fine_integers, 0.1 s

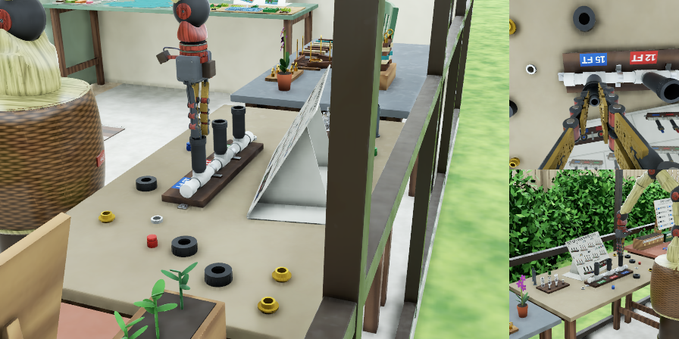R 491 -131 169, 0 0 -100, 27 96 0, 15. Base. Camera 743 -1494 633, -8 92 -38, 100 8 -1
49136,-13108,16875,4253,31099,-14,1451,0,0,0

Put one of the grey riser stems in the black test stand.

49086,-13080,16719,4264,31147,77,2967,1,0,0
